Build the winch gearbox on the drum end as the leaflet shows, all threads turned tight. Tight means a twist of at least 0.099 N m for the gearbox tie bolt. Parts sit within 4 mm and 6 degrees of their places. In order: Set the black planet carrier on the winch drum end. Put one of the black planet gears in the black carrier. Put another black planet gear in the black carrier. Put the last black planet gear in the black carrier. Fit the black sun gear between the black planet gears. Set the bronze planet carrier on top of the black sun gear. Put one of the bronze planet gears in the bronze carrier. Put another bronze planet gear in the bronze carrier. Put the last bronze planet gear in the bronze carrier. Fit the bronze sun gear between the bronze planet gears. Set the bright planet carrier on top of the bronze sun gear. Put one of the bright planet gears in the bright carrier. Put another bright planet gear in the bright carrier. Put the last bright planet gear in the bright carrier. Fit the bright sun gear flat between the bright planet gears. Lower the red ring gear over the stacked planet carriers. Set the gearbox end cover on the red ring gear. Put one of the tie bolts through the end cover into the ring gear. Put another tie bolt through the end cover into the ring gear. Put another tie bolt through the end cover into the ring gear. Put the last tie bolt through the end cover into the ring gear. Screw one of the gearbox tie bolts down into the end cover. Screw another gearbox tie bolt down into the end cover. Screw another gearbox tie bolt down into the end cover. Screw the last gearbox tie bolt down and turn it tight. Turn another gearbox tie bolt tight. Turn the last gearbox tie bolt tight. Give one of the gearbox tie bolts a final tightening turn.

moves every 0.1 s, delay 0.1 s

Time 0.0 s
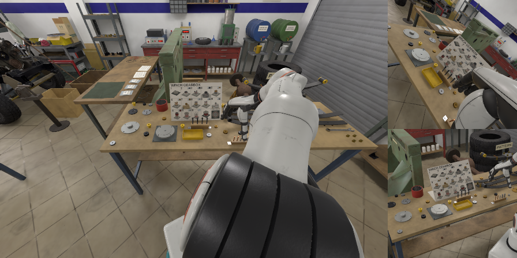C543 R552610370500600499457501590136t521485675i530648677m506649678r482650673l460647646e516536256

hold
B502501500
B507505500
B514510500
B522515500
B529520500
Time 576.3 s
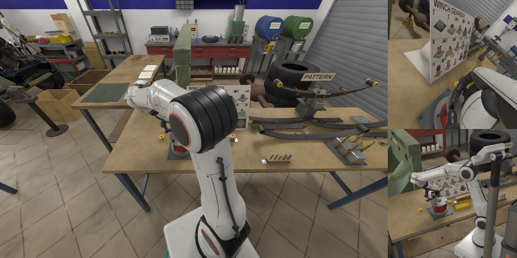C543 R476637388500600500595500532005t523547654i528586656m509563596r486558584l469557576e508539296

R501491499i498500501m500499507r500500503l500501504
R501481499r500500503l501500502
R502474498i499500500r500500503l501499503
R504471495t501498500i500502499r500500503
R506467487t500492500i499507499
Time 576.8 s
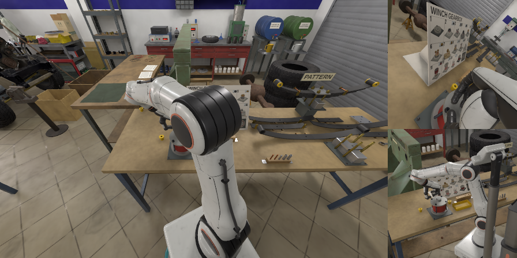C543 R476630388500600500595500532005t524547654i525586657m509561605r486557592l470556583e509538294

R509466480t500488502i499511500
R511466477t500491501
R511467477t500496500
R509473480499500499500
R506481486
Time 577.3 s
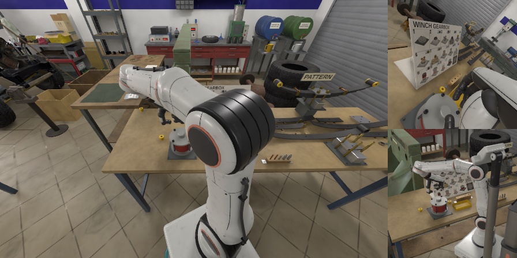C543 R481612378499600501595500532022t524536655i524597657m509562605r486557593l470556584e517535283

R504491493
R502497497
hold
hold
hold
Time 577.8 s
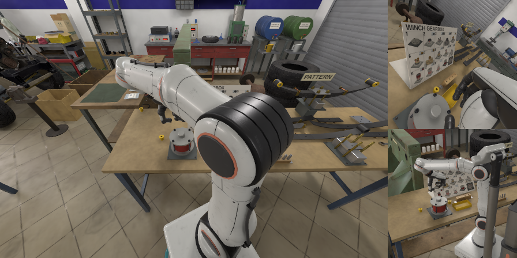C543 R482607374500600500595500532022t524536655i524597657m509562605r486557593l470556584e520534280

hold
hold
hold
hold
hold
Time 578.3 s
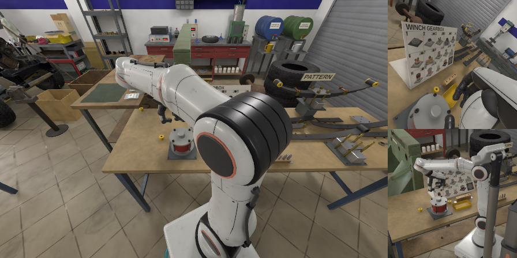C543 R482607374500600500595500532022t524536655i524597657m509562605r486557593l470556584e519534280

hold
hold
hold
hold
hold
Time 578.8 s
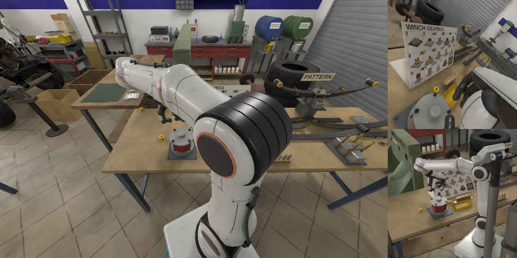C543 R482607374500600500595500532022t524536655i524597657m509562605r486557593l470556584e519534280

done
